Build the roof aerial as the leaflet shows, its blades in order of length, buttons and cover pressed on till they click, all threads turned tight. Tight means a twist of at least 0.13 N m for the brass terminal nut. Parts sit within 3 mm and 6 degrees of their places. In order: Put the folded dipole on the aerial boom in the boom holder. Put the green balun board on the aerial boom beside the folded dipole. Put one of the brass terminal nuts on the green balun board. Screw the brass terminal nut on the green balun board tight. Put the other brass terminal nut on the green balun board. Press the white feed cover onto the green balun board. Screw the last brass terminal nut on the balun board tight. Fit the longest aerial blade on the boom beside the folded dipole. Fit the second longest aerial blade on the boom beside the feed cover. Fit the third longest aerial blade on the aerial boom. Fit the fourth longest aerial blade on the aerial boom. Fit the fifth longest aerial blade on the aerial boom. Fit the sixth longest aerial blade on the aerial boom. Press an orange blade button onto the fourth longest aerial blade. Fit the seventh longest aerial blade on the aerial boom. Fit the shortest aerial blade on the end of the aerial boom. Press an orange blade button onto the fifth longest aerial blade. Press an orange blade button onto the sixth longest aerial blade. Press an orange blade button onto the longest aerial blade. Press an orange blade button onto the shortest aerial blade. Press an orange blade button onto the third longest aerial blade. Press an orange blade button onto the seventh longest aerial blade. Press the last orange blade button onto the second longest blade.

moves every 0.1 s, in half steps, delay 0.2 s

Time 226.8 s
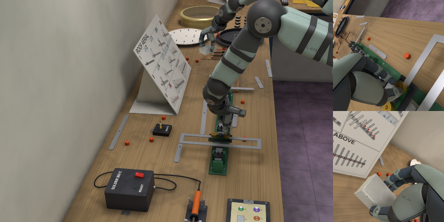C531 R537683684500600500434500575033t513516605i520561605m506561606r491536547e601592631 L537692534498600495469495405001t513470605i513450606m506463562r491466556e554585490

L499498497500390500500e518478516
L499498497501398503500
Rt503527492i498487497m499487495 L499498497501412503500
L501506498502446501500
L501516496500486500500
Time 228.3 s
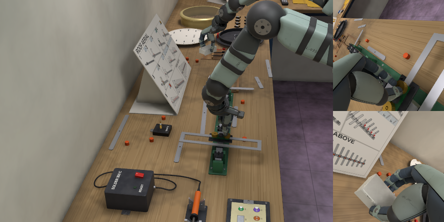C531 R537683684500600500434500575032t514516605i520561605m505560606r491536547e601593631 L537693535497600496446495416000t514470605i514453605m506463562r491466556e553587491

Rt501527492 L502506494499592502500t498500500
L502496494500548500500t498501500
L503492493500490500500
L502494494500432500500t500501500
L501496496500394500500i500502500
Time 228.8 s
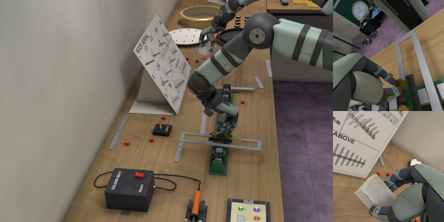C531 R537683684500600500434500575032t513516605i520561605m505561606r491536547e601593631 L537693535495600499404495474001t512469604i513449606m506463562r491466556e554597500

L500496496500386500500
L499496497502384501500i501503499
L499498497502384501500
L501500498500384500500i500501500e509466478
L501500498500384500500
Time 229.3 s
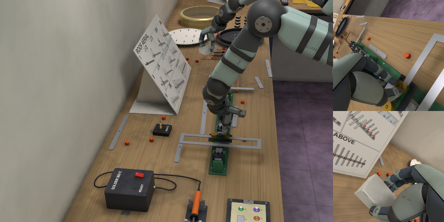C531 R537683684500600500434500575032t513516605i520561605m505561606r491536547e601592631 L537692534498600495459495409001t512470604i513450606m506463562r491466556e554585491

L499498497499390502500
L499498497499398502500
L499500497501410503500
L501508498502446501500
L501514496502488501500
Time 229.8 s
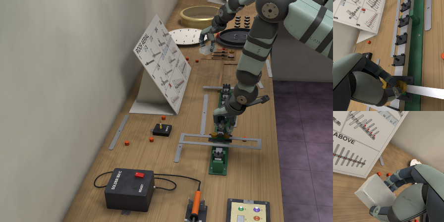C531 R537683684500600500434500575032t513516605i520561605m505561606r491536547e601593631 L537692534503600496565495424000t512470604i513451606m506463562r491466556e559577492

Rt500526492i499487497 L502512494500534500500
L502512494498574499500
L502512494498598499500i499497501
L502512494498610499500
L502512494498618499500i499495501
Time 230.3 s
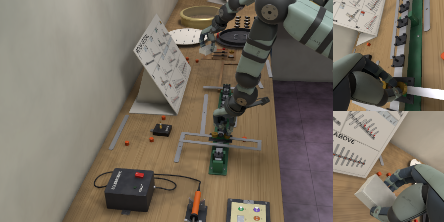C531 R537683684500600500434500575032t512516605i520561605m505561606r491536547e601593631 L537693535501600497548496413000t512471605i514454605m506463562r491466556e558578492

L503512493498620499500
L503510493498620499500i499494501
L503510493500620500500
L501510492500620500500i499495501
Rt503526492 L501510492499620502500i499495501
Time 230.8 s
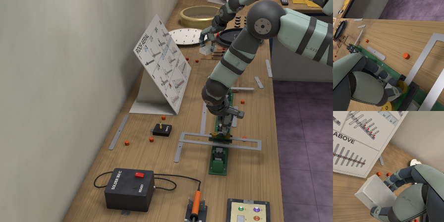C531 R537683684500600500434500575032t512516604i520561605m505561606r491536547e601593631 L537693535497600496446495416000t513470604i514453605m506463562r491466556e554587492

L500506494499594502500
L502496494499546502500
L500492494500488500500t500502501
L500494494500432500500i500499501
L501494496500396500500i500502500
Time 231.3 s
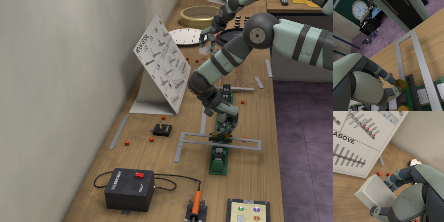C531 R537683684500600500434500575032t512516604i520561605m505561606r491536547e601593631 L538693535494600499404494473001t513469604i513449605m506463562r491466556e554598501

L501496496500386500500i500503500
L501498498502386501500
L501498498502382501500e506458464
L499498497500384500500
L499498497500384500500
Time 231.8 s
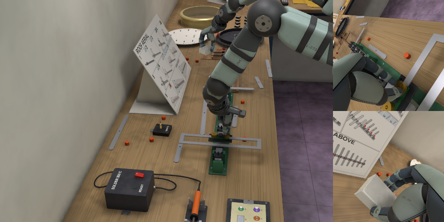C531 R537683684500600500434500575032t512516604i520561605m505561606r491536547e601592631 L537692534498600495469495405001t513471605i513451606m506463562r491466556e554586492

L499500497499390502500
L500498496499400502500
L499498497501412503500
L501498498502444501500
L501498498
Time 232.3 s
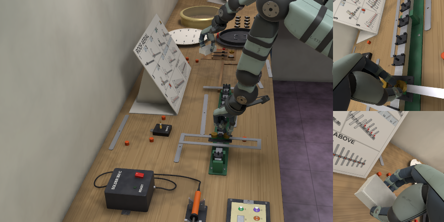C531 R537683684500600500434500575032t512516604i520561605m505561606r491536547e601593631 L537692534503600496564495424001t513471605i513451606m506463562r491466556e560577493

L499498497500496500500
L500500496
hold
hold
hold
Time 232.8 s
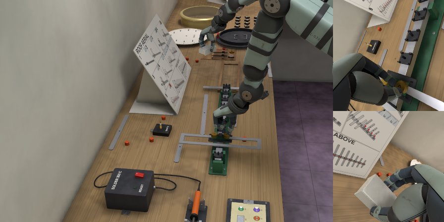C531 R537683684500600500434500575032t512516604i520561605m505561606r491536547e601593631 L537692534504600497576495436001t513471605i513451606m506463562r491466556e563576498

L503508499e488514493
Rt504526492 L503516497500506500500e478522485
L501514496500538500500
L504512495498574499500
L504512495499598497500
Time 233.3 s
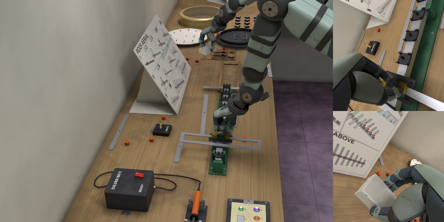C531 R537683684500600500434500575032t513516604i520561605m505561606r491536547e601593631 L537693534503600497573496432000t513471605i514454605m506463562r491466556e561578496

L504512495499610497500i500496501
L505512493498618499500t499499499i499496501e475542482
L505512493500620500500i499495501
L503510493500618500500t499499499i499495501
Rt501526493 L503510493497618501500i499495501
